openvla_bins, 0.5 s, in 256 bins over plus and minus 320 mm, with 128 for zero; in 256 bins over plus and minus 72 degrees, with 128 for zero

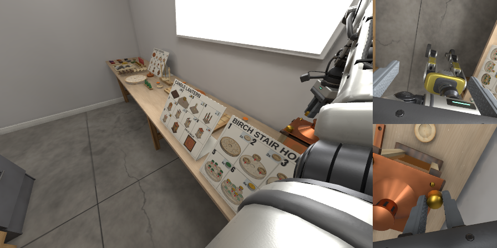R 523 -47 525, 0 77 64, 35 -60 72, 25. L -277 -62 7, 0 77 64, 82 -37 44, 110. Base. Head -35 40. Camera 1371, 0 -77 -64

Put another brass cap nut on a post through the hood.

124 129 131 128 128 128 40 128 128 128 128 128 128 255 128 128 128 128 128
